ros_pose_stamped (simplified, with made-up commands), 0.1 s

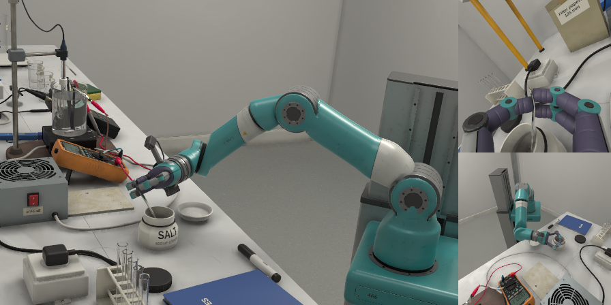R 283 -533 1005, 97 -24 -3, -22 -81 -54, 0, tips 0 -7 107, 10 3 109, -10 3 108. Camera 1486 40 1592, -89 -28 -35, -33 94 9
pose: {position: {x: 0.2829, y: -0.5331, z: 1.0054}, orientation: {x: -0.660, y: 0.284, z: -0.686, w: 0.116}}
gripper: {position: 0.0000}
thumb: {thumb_x: 0.0000, thumb_y: -0.0066, thumb_z: 0.1067}
index: {index_x: 0.0097, index_y: 0.0031, index_z: 0.1085}
middle: {middle_x: -0.0097, middle_y: 0.0031, middle_z: 0.1080}

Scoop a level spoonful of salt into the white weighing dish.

pose: {position: {x: 0.2825, y: -0.5334, z: 0.9997}, orientation: {x: -0.646, y: 0.313, z: -0.680, w: 0.147}}
thumb: {thumb_x: 0.0000, thumb_y: 0.0076, thumb_z: 0.0964}
index: {index_x: 0.0097, index_y: -0.0101, index_z: 0.0995}
middle: {middle_x: -0.0097, middle_y: -0.0089, middle_z: 0.0998}
